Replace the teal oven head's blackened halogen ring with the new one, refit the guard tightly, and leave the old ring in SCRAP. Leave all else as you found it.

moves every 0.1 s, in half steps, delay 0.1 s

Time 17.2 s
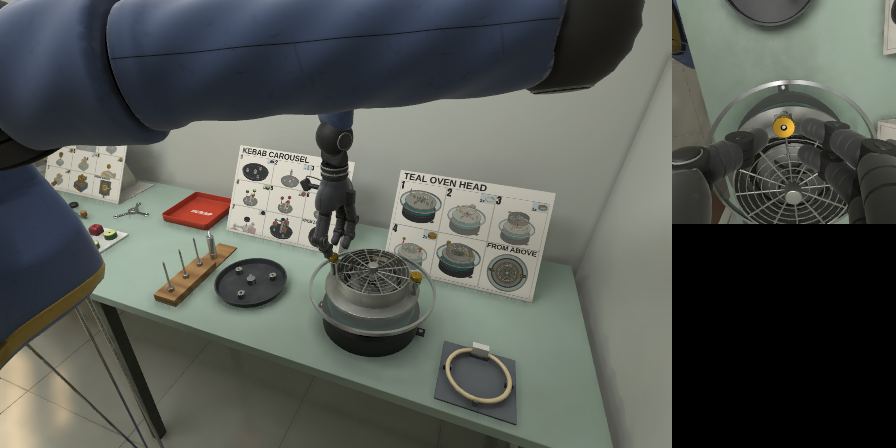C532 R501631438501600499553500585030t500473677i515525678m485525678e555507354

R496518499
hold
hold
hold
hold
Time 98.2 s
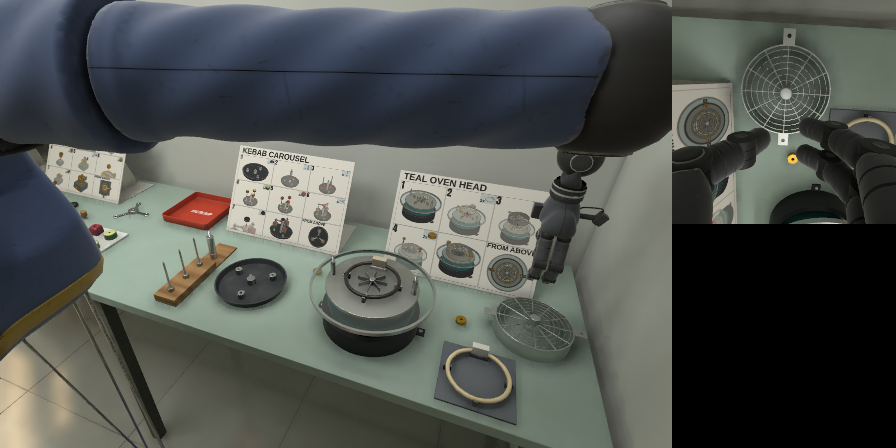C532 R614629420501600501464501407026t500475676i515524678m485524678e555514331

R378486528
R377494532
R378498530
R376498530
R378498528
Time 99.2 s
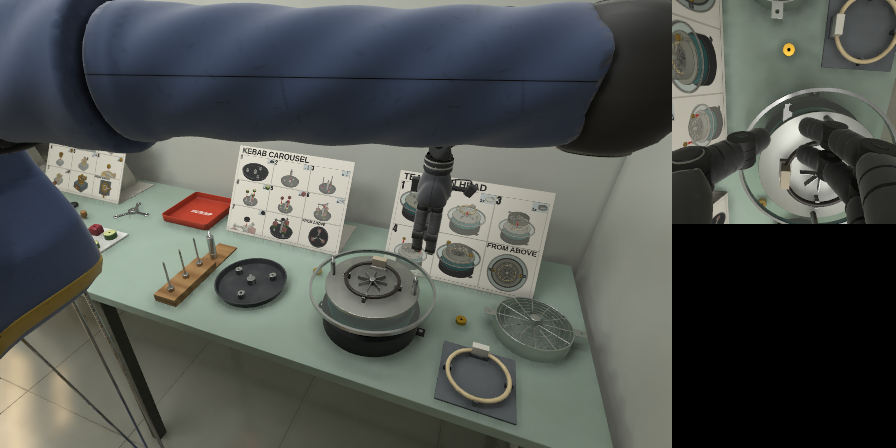C532 R549624438500600500465500406026t500475676i515524678m485524678e555514334

R397526525
R424548517
R457562508
R481562502
R494552499
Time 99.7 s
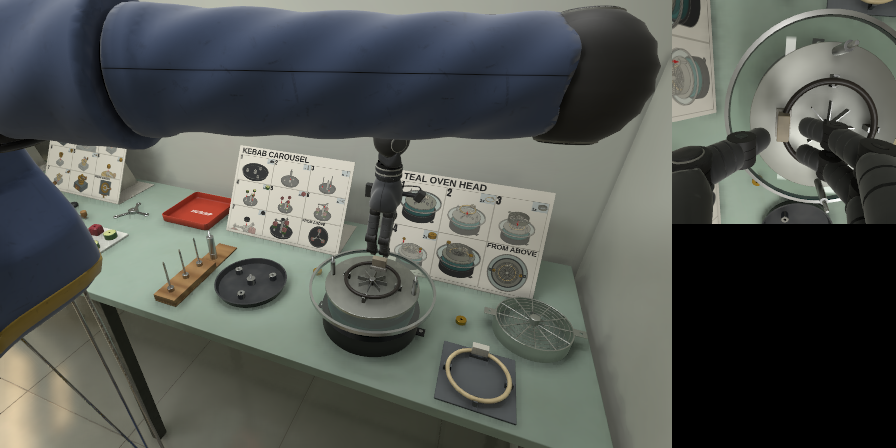C532 R530635444500600499465499406026t500475676i515524678m485524678e556518345

R497536497
R497516497
Re499470512
Re499468512
R498498500
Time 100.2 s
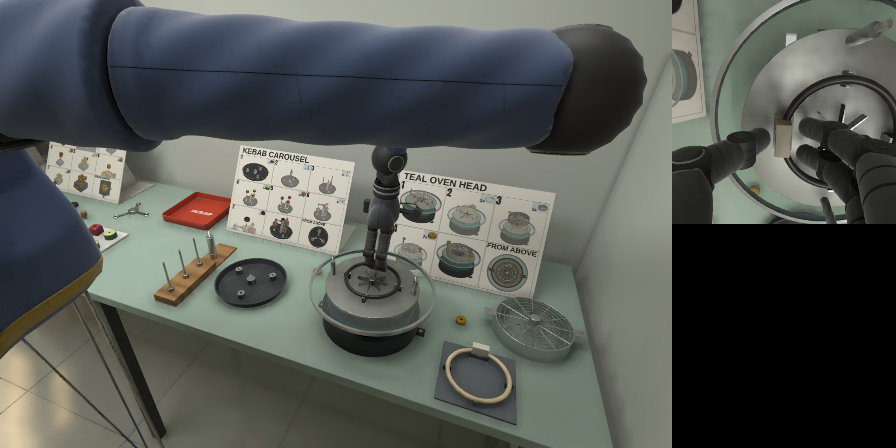C532 R530642444499600500465500406026t500475676i515524678m485524678e556520345

R498498500t500504500i500496500m500495500
R498498500t500505500i500495500
R498496501500500498500m500494500
Rt500505500i500495500m500494500
Rt500505500i500495500m500494500
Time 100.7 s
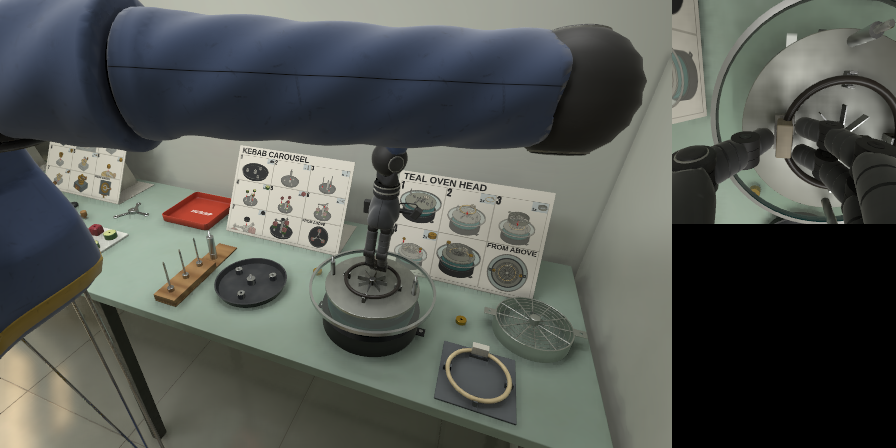C532 R530642444500600500465500406017t500479676i515519678m485519678e556520346

Ri500495500m500499499
R498498500t500503499i500498499m500496498
Rt500511496i500492497m500490496
Rt500518492i500486494m500484494
Rt500520490i500484493m500482493
Ri500483493m500482493
Rt500519491
Ri500484494
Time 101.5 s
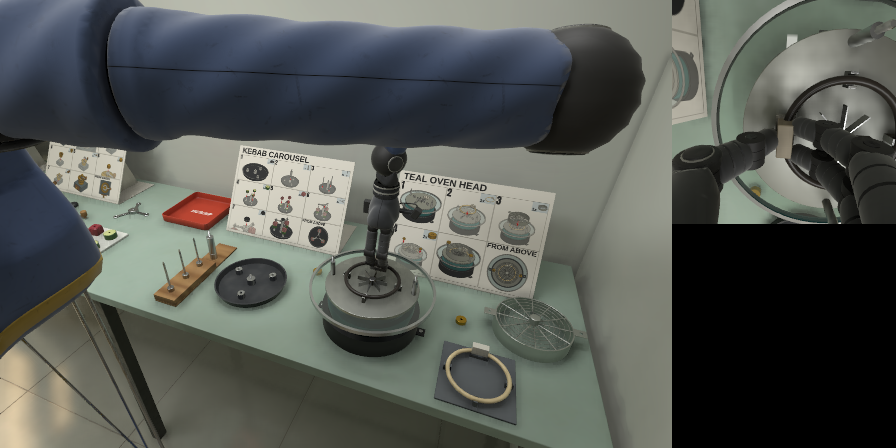C532 R530642444500600500465500406010t500484676i515516678m485516678e556520346

R496494499
R496488499
R498472500500506500500
R498452500500512500500
R494428501500520500500
R483414502500526500500
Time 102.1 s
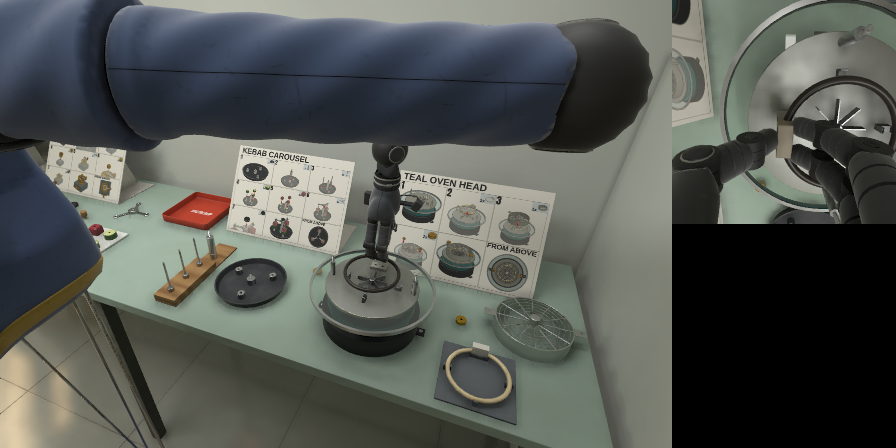C532 R530633444500600500457500410010t500484676i515516678m485516678e556518343

R452420513498534500500
R418438526498540500500e499478549
R391466536498538500500
R382490538498534500500
R380502537498532501500e490486594
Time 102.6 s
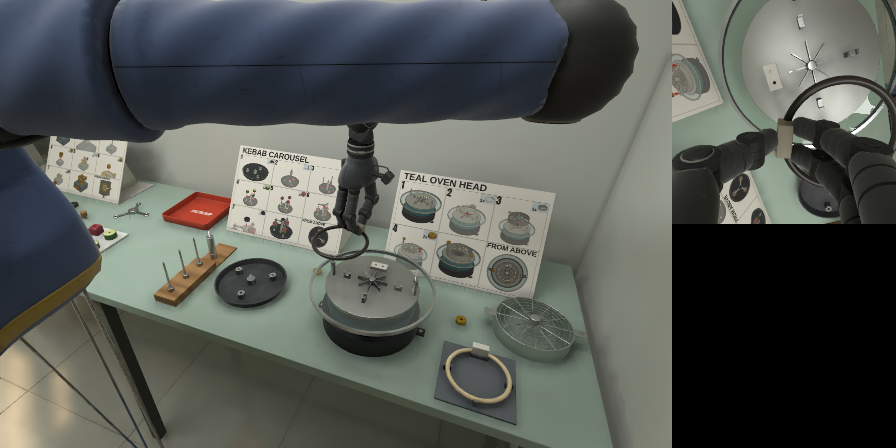C532 R509621451501600501430501429010t500484676i515516678m485516678e555514357

R385502534498532501500e484452601
R385500534500532500500e476432607
R383498534500532500500e469450612
R381500535500534502500e466480609
R380502537500534502500e464500607
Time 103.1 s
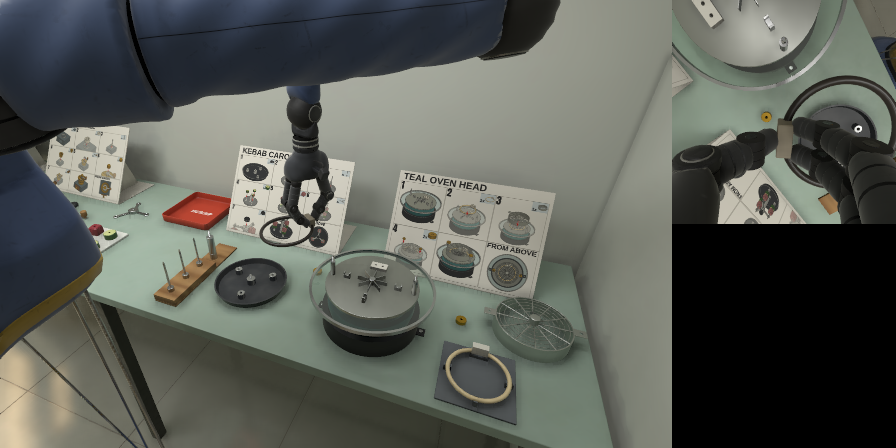C532 R478622462501600500412501453010t500484676i515516678m485516678e548502389

R382502536500532500500e460506606
R382500536500532500500e454506606
R380500537500534502500e443508608
R380500537500534502500e440508603
R381502535502532500500e435512600
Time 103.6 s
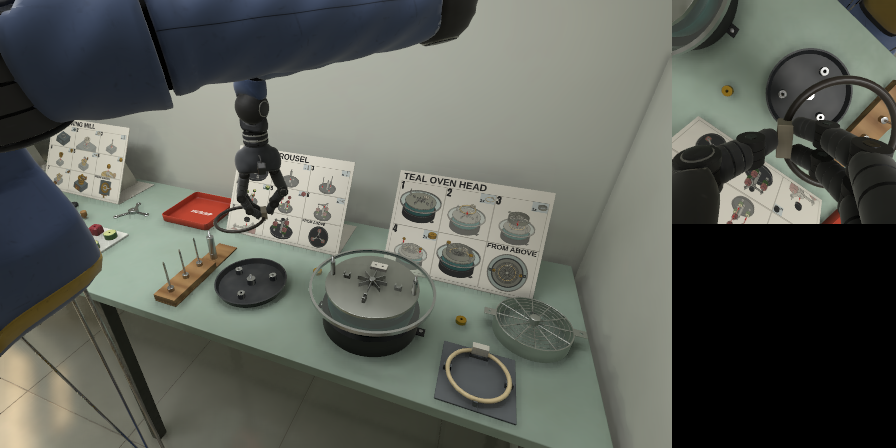C532 R447623472500600499402500482010t500484676i515516678m485516678e533502421

R382502536502532500500e430514596
R382502536500532500500e426514595
R382500538500534500500e423514591
R380502537502534500500e414518586
R380502537502532500500e413512580
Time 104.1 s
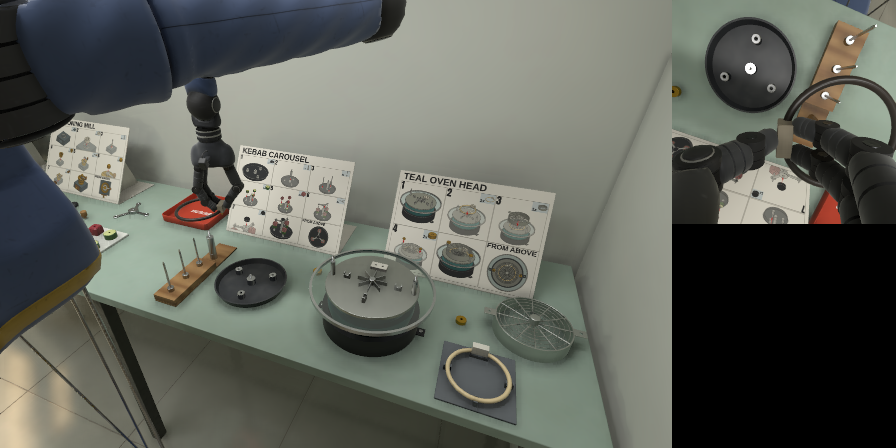C532 R416624483501600500401501513010t500484676i515516678m485516678e511505448

R382502538501532502500e406482574
R388504539501534502500e404476567
R393508551500536500500e392466567
R399514560500536500500e395484559
R406520574502538500500e408514550
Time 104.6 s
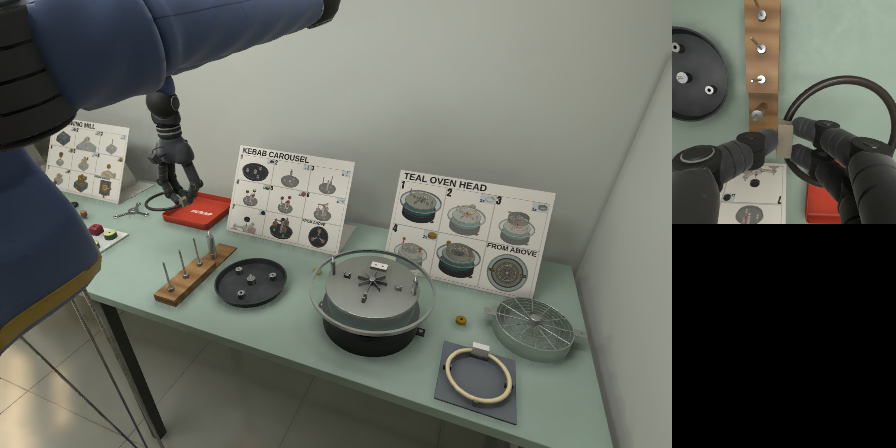C532 R387627497501600499410501544010t500484676i515516678m485516678e481499469

R418528583502540500500e422540541
R436534594502542500500e430546535
R451538601502542500500e433548529
R466542607504540501500e443548523
R480546608504536501500
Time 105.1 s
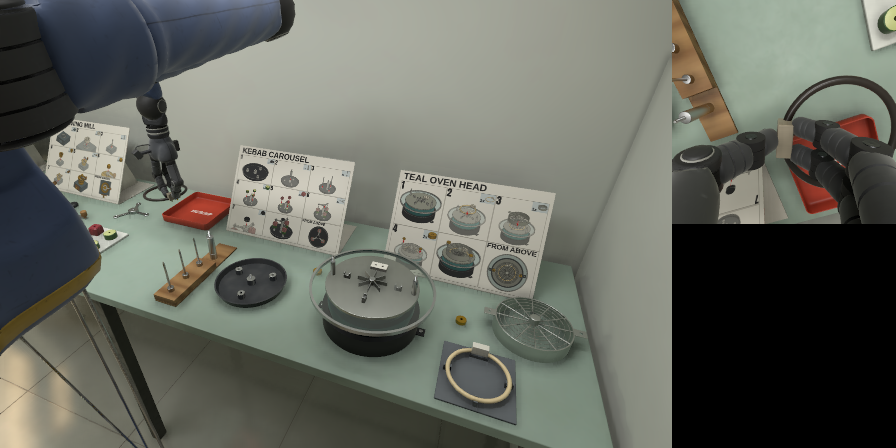C532 R371637523500600499433501574010t500484676i515516678m485516678e461510478

R494544603504532501500i500483493
R502544595502530500500
R507536584504526499500
R506530569504520499500e463532508
R504522550504514501500e471522508
